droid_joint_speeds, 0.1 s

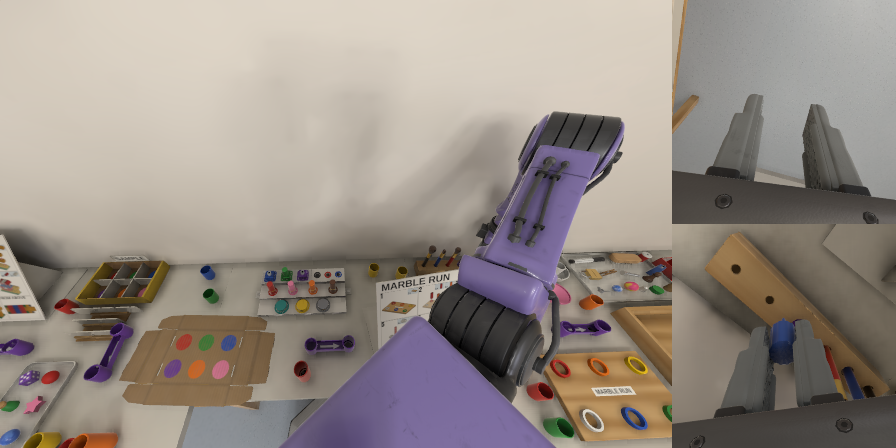R joints 155 54 -69 89 24 -40 -97, 154 -709 127, 0 0 -100, -31 95 0, 19. L joints 157 33 -49 120 2 -24 18, 267 538 160, 0 0 -100, -90 44 0, 33. Torso joints 831. Base. Head -38 48. Camera 112 -49 766, 53 -41 -74, -62 -79 0

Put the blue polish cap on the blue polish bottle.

[0.07, -0.72, 0.06, 0.89, 0.13, 0.26, -0.34, 0.99, 0.00, 0.00, 0.00, 0.01, 0.00, 0.01, 0.00, 0.65, 0.003, 0.000, 0.000, 0.00, 0.00, 0.00]
